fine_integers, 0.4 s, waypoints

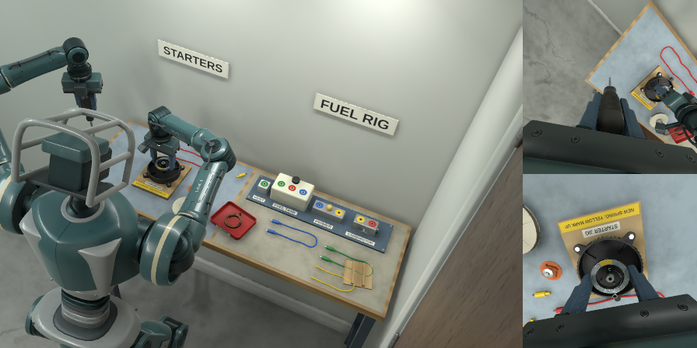R 501 35 63, 0 0 -100, 8 100 0, 59. L 442 256 279, -1 -2 -100, 40 -92 1, 29. Base. Camera -611 -584 1387, 66 16 -73, 32 -94 9
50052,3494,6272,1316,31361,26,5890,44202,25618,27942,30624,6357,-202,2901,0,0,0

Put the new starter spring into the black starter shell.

50076,3480,5229,1318,31354,33,5300,44183,25610,27971,30624,6356,-202,33,10,21,2
